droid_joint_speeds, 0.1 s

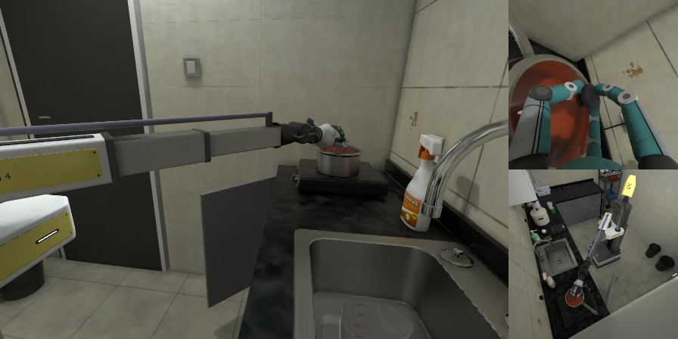R joints -44 194 230 1 -11 60, 838 775 1003, 70 69 -19, 68 -56 47, 24, tips 0 -25 145, 8 6 147, -21 14 145. Torso joints 569. Camera 653 -273 1192, -15 94 -31, 99 16 0

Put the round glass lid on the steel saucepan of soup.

[-0.01, 0.001, 0.001, -0.03, 0.01, 0.03, 0.83, 0.000, -0.010, 0.005, 0.000, 0.000, 0.000, 0.000, 0.000, 0.000, 0.000]
